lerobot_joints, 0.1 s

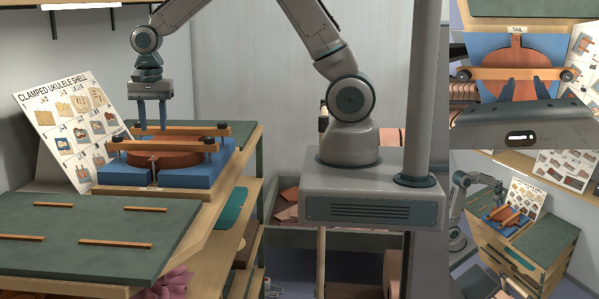R joints 2 26 6 102 -4 53 90, 559 24 1038, 0 0 -100, 99 10 0, 40. Torso joints 565. Base. Camera 104 1244 1346, 20 -94 -28, -98 -20 -4
{"j1.pos": 2.3, "j2.pos": 25.6, "j3.pos": 6.5, "j4.pos": 101.6, "j5.pos": -3.7, "j6.pos": 53.0, "j7.pos": 90.0, "grip.pos": 37, "t1.pos": 564.6, "forward.pos": 0.0, "left.pos": 0.0, "turn_left.pos": 0.0}

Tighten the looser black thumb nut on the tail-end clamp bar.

{"j1.pos": 5.1, "j2.pos": 22.6, "j3.pos": 10.0, "j4.pos": 106.6, "j5.pos": -5.2, "j6.pos": 51.1, "j7.pos": 74.6, "grip.pos": 37, "t1.pos": 564.6, "forward.pos": 0.0, "left.pos": 0.0, "turn_left.pos": 0.0}
